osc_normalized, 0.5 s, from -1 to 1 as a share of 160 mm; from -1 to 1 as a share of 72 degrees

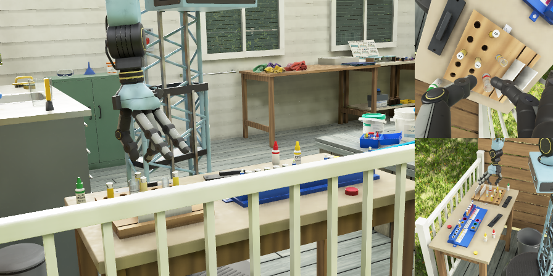R 387 -467 146, 6 2 -100, 99 15 6, 25, tips 0 -25 176, 30 122 160, 0 23 178, -30 122 159. Camera 1372 -1140 432, -72 66 -21, 68 73 -5

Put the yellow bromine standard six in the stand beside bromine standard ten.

[-0.231, -0.412, -0.344, 0.000, 0.000, 0.000, 0.67, 0.000, 0.000, 0.000, 0.000, 0.000, 0.000, 0.000, 0.000, 0.000, 0.000, 0.000, 0.000]
